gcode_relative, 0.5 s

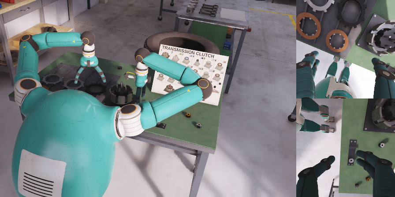R 350 -182 170, 1 0 -100, 99 13 1, 52, tips 0 -35 145, 12 34 146, -12 35 147. L 411 117 168, -1 -1 -100, 40 -92 1, 126, tips 0 75 145, 12 -74 147, -12 -74 147. Base. Camera -718 -490 945, 80 20 -57, 29 -95 8

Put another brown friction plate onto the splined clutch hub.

T1 G91 G1 X0.0 Y0.0 Z0.0 A0.0 B0.0 C0.0 S52.0
T2 G91 G1 X-0.3 Y38.1 Z-57.1
M100 (base) -0.3 -0.1 0.0
